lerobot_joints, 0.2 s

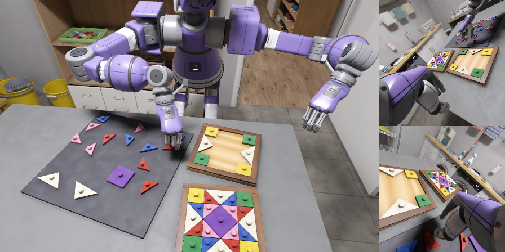R joints 115 37 -86 120 53 -74 63, 500 -21 65, 1 -1 -100, 92 40 0, 14, tips 15 26 125, 15 67 126, 6 44 74, -10 40 66. L joints 31 82 20 102 104 -78 -29, 446 404 150, 0 0 -100, -76 65 -1, 25, tips 15 -27 124, 21 -67 125, 4 -67 125, -12 -67 122. Torso joints 366. Base. Camera 1040 86 638, -74 -8 -67, -11 99 1
{"right_j1.pos": 114.6, "right_j2.pos": 36.9, "right_j3.pos": -86.3, "right_j4.pos": 119.7, "right_j5.pos": 52.7, "right_j6.pos": -74.3, "right_j7.pos": 62.9, "right_grip.pos": 15, "right_thumb_x.pos": 14.8, "right_thumb_y.pos": 26.4, "right_thumb_z.pos": 124.5, "right_index_x.pos": 15.4, "right_index_y.pos": 67.4, "right_index_z.pos": 125.9, "right_middle_x.pos": 5.9, "right_middle_y.pos": 43.8, "right_middle_z.pos": 73.9, "right_ring_x.pos": -9.9, "right_ring_y.pos": 40.3, "right_ring_z.pos": 65.8, "left_j1.pos": 31.3, "left_j2.pos": 81.7, "left_j3.pos": 19.7, "left_j4.pos": 102.4, "left_j5.pos": 104.0, "left_j6.pos": -78.5, "left_j7.pos": -28.8, "left_grip.pos": 26, "left_thumb_x.pos": 15.0, "left_thumb_y.pos": -26.8, "left_thumb_z.pos": 124.5, "left_index_x.pos": 21.0, "left_index_y.pos": -66.9, "left_index_z.pos": 125.5, "left_middle_x.pos": 4.1, "left_middle_y.pos": -67.0, "left_middle_z.pos": 125.2, "left_ring_x.pos": -12.4, "left_ring_y.pos": -67.1, "left_ring_z.pos": 121.6, "t1.pos": 365.6, "forward.pos": 0.0, "left.pos": 0.0, "turn_left.pos": 0.0}

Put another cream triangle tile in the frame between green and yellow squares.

{"right_j1.pos": 114.4, "right_j2.pos": 45.0, "right_j3.pos": -85.5, "right_j4.pos": 117.7, "right_j5.pos": 56.6, "right_j6.pos": -68.7, "right_j7.pos": 53.5, "right_grip.pos": 15, "right_thumb_x.pos": 14.9, "right_thumb_y.pos": 25.9, "right_thumb_z.pos": 124.5, "right_index_x.pos": 15.2, "right_index_y.pos": 67.2, "right_index_z.pos": 125.9, "right_middle_x.pos": 5.7, "right_middle_y.pos": 43.9, "right_middle_z.pos": 74.2, "right_ring_x.pos": -9.9, "right_ring_y.pos": 40.4, "right_ring_z.pos": 65.3, "left_j1.pos": 31.3, "left_j2.pos": 81.7, "left_j3.pos": 19.7, "left_j4.pos": 102.5, "left_j5.pos": 104.0, "left_j6.pos": -78.5, "left_j7.pos": -28.8, "left_grip.pos": 26, "left_thumb_x.pos": 15.2, "left_thumb_y.pos": -26.8, "left_thumb_z.pos": 124.5, "left_index_x.pos": 20.9, "left_index_y.pos": -67.0, "left_index_z.pos": 124.6, "left_middle_x.pos": 4.1, "left_middle_y.pos": -66.5, "left_middle_z.pos": 125.4, "left_ring_x.pos": -12.5, "left_ring_y.pos": -67.0, "left_ring_z.pos": 121.7, "t1.pos": 365.6, "forward.pos": 0.0, "left.pos": 0.1, "turn_left.pos": 0.0}
